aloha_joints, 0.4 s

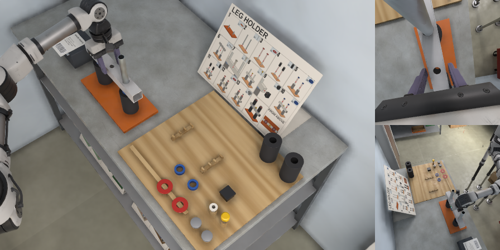R joints -65 94 86 65 78 96 92, 776 311 952, -1 -17 -98, -100 5 0, 50. Torso joints 627. Camera 324 -583 2039, 37 41 -83, 74 -67 0
[-1.142, 1.648, 1.505, 1.130, 1.353, 1.675, 1.613, 0.45, 0.627]

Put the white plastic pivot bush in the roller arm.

[-1.214, 1.690, 1.440, 1.233, 1.280, 1.712, 1.521, 0.45, 0.627]
